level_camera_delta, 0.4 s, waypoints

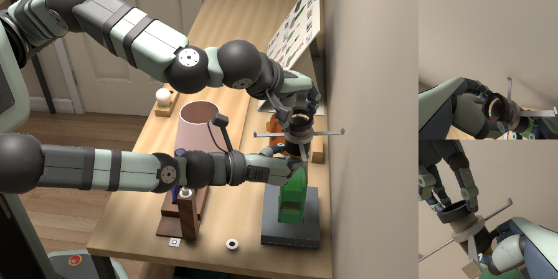R 135 558 623, 66 20 73, 74 1 -67, 14, tips 13 21 104, 13 58 105, 5 38 53, -8 36 47. L 134 475 623, 16 98 11, -76 19 -62, 47, tips 12 -10 104, 20 -70 105, 5 -70 105, -9 -36 46. Base. Camera 1545, -3 64 77, 100 5 0

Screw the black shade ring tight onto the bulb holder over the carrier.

R500502499500500500486t504539480i508461478m500500500r500499501 L503505503498500502486t501486498i499509499m500508499r500501501 B500500500
